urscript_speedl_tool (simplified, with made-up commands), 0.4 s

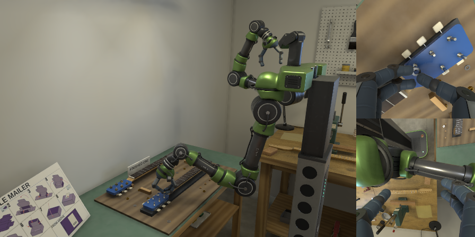R 556 125 1698, 12 98 -13, -81 17 56, 90, tips 0 -54 146, 12 53 147, -12 53 147. L -66 739 1252, -6 100 -1, -98 -6 -19, 2, tips 0 10 130, 12 -12 132, -12 -6 130. Base. Camera 1672, 0 27 96, 100 -1 0

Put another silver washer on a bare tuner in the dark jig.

right: speedl(in_tool([0.000, 0.000, 0.000, 0.00, 0.00, 0.00]), a=5)
right: rq_move(73)
right: set_thumb([0.000, 0.000, 0.000])
right: set_index([0.000, 0.000, 0.000])
right: set_middle([0.000, 0.000, 0.000])
left: speedl(in_tool([0.001, 0.000, 0.020, 0.00, 0.00, 0.00]), a=5)
left: rq_move(255)
left: set_thumb([0.000, 0.002, 0.003])
left: set_index([0.000, 0.001, -0.003])
left: set_middle([0.000, 0.000, 0.000])
set_base([0.000, 0.000, 0.000])
